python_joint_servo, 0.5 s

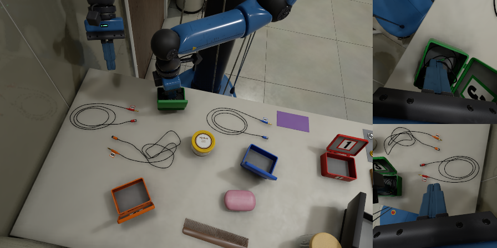R joints 15 -19 124 23 -79 134, 415 -218 145, 50 26 -83, 51 -86 3, 0. L joints -43 9 82 -1 -95 -12, 368 -50 30, -5 7 -100, 83 56 0, 0. Torso joints 775. Base. Camera 805 103 714, -46 -9 -89, -34 94 8
right.servo_j([0.267, -0.334, 2.162, 0.404, -1.385, 2.341])
right.gripper.move(0.000)
left.servo_j([-0.757, 0.156, 1.424, -0.021, -1.665, -0.218])
left.gripper.move(0.000)
torso.move(0.775)
base.move(0.000, 0.000, 0.000)

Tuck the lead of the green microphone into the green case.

right.gripper.move(0.005)
left.servo_j([-0.756, 0.157, 1.422, -0.021, -1.664, -0.218])
left.gripper.move(0.015)
